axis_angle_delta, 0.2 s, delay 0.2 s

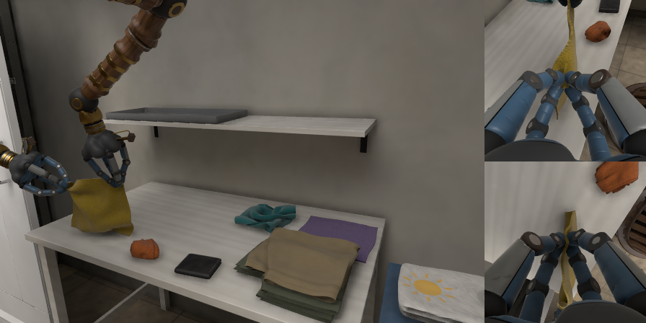R 573 42 219, 24 -6 -97, -87 43 -24, 1, tips 0 -12 180, 13 1 180, 2 10 183, -13 -5 181. L 504 235 198, 41 -77 -50, -56 -64 52, 6, tips 0 12 179, 11 -2 179, 2 -14 181, -15 -2 177. Base. Camera -153 -836 545, 85 46 -25, 47 -88 -3

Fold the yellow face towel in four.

right position: 0.0 0.0 0.0; rotation: 0.59 -0.71 0.37 0.1; gripper: 0.0; thumb: 0.0 1.8 -1.1; index: -2.7 -0.1 -1.7; middle: -0.2 -3.0 -1.8; ring: 2.8 0.5 -1.9
left position: 0.0 -0.1 0.0; gripper: 0.0; thumb: 0.0 -1.7 -1.0; index: -2.4 0.1 -1.6; middle: -0.3 2.7 -1.7; ring: 1.9 0.2 -1.2
base: 0.0 0.0 0.0
